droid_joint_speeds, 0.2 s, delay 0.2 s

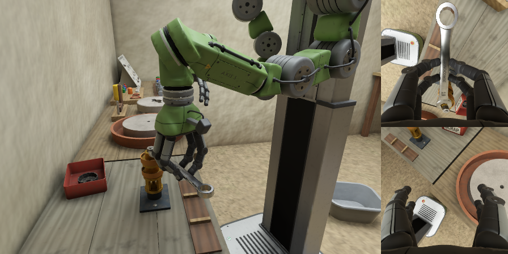R joints 32 -32 18 146 155 148 169, 328 -192 185, 46 34 -82, 50 -86 -9, 126, tips 18 -74 147, 18 74 147, -18 74 147, -18 -74 147. L joints 7 -7 74 44 122 145 -53, 523 252 155, -1 0 -100, 98 21 0, 12, tips 18 14 145, 18 -14 144, -18 -15 144, -18 14 145. Torso joints 744. Base. Camera 670 680 425, -35 -87 -36, -93 37 -1

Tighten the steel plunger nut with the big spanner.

[0.00, 0.00, 0.00, 0.00, 0.00, 0.00, 0.00, 0.00, 0.000, 0.000, 0.000, 0.000, 0.000, 0.000, 0.000, 0.000, 0.000, 0.000, 0.000, 0.000, -0.04, 0.05, -0.03, -0.02, 0.00, 0.00, 0.04, 1.00, 0.000, 0.000, 0.000, 0.000, 0.000, 0.000, 0.000, 0.000, 0.000, 0.000, 0.000, 0.000, 0.000, 0.000, 0.000, 0.00]
